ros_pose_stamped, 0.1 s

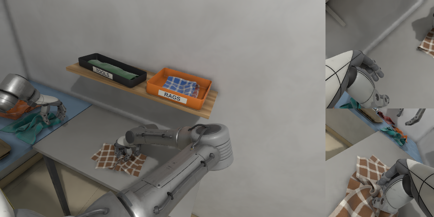R 577 -23 18, 0 3 -100, -2 100 3, 9, tips 16 34 134, 25 60 136, 7 59 136, -11 57 132. L 518 312 152, -6 0 -100, -98 17 6, 42, tips 14 -22 134, 25 -80 135, 7 -80 135, -12 -80 131. Base. Camera 62 -352 752, 78 25 -57, 38 -91 13
right_pose: {position: {x: 0.5773, y: -0.0226, z: 0.0177}, orientation: {x: -0.011, y: 1.000, z: 0.017, w: 0.001}}
right_gripper: {position: 0.0090}
right_thumb: {thumb_x: 0.0159, thumb_y: 0.0343, thumb_z: 0.1343}
right_index: {index_x: 0.0250, index_y: 0.0598, index_z: 0.1358}
right_middle: {middle_x: 0.0068, middle_y: 0.0593, middle_z: 0.1355}
right_ring: {ring_x: -0.0114, ring_y: 0.0575, ring_z: 0.1318}
left_pose: {position: {x: 0.5176, y: 0.3121, z: 0.1516}, orientation: {x: 0.643, y: -0.765, z: -0.018, w: 0.024}}
left_gripper: {position: 0.0419}
left_thumb: {thumb_x: 0.0138, thumb_y: -0.0217, thumb_z: 0.1343}
left_index: {index_x: 0.0249, index_y: -0.0798, index_z: 0.1353}
left_middle: {middle_x: 0.0067, middle_y: -0.0798, middle_z: 0.1353}
left_ring: {ring_x: -0.0116, ring_y: -0.0799, ring_z: 0.1315}
base: {forward: 0.0000, left: 0.0000, turn_left: 0.000}

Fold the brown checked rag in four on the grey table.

right_pose: {position: {x: 0.5755, y: -0.0253, z: 0.0118}, orientation: {x: -0.011, y: 1.000, z: 0.019, w: -0.002}}
right_gripper: {position: 0.0000}
right_thumb: {thumb_x: 0.0169, thumb_y: 0.0393, thumb_z: 0.1343}
right_index: {index_x: 0.0250, index_y: 0.0538, index_z: 0.1358}
right_middle: {middle_x: 0.0068, middle_y: 0.0533, middle_z: 0.1355}
right_ring: {ring_x: -0.0114, ring_y: 0.0515, ring_z: 0.1318}
left_pose: {position: {x: 0.5180, y: 0.3120, z: 0.1513}, orientation: {x: 0.643, y: -0.765, z: -0.019, w: 0.024}}
left_gripper: {position: 0.0421}
left_thumb: {thumb_x: 0.0138, thumb_y: -0.0212, thumb_z: 0.1344}
left_index: {index_x: 0.0252, index_y: -0.0802, index_z: 0.1352}
left_middle: {middle_x: 0.0067, middle_y: -0.0791, middle_z: 0.1352}
left_ring: {ring_x: -0.0116, ring_y: -0.0800, ring_z: 0.1314}
base: {forward: -0.0001, left: 0.0000, turn_left: 0.000}
